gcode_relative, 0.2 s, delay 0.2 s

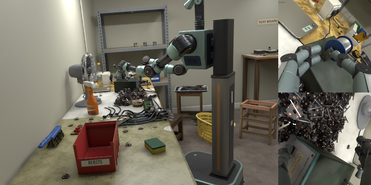R 666 -31 91, 30 57 -77, 36 68 64, 126, tips 0 -75 145, 12 71 147, -12 71 147. L 799 -13 154, 67 -57 -48, -31 -80 52, 21, tips 0 23 146, 12 -15 146, -12 -15 146. Base. Camera -591 1626 502, 57 -79 -23, -82 -57 -7

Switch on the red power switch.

T1 G91 G1 X5.3 Y1.7 Z3.4 A0.0 B0.0 C0.0 S118.3
T1 M100 (thumb) 0.0 1.6 0.4
T2 G91 G1 X-0.3 Y-0.1 Z0.3 A0.0 B0.0 C0.0 S4.8
T2 M100 (thumb) 0.0 -2.6 -0.8
